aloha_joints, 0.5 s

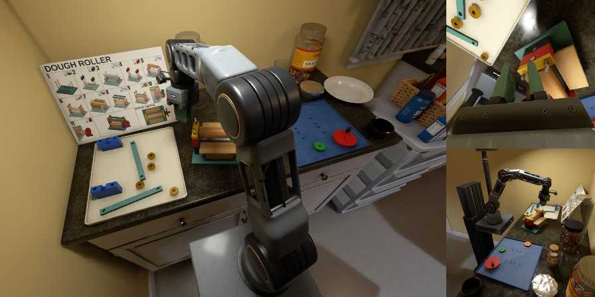R joints -10 22 84 10 81 -37, 510 109 177, -15 15 -98, 68 -70 -21, 24. Torso joints 520. Base. Camera 12 142 602, 59 -20 -78, -32 -95 0
[-0.167, 0.390, 1.464, 0.176, 1.420, -0.644, 0.25, 0.520, 0.000, 0.000, 0.000]

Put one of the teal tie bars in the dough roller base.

[-0.440, 0.381, 1.515, 0.103, 1.250, -0.008, 0.25, 0.520, 0.000, 0.000, 0.000]
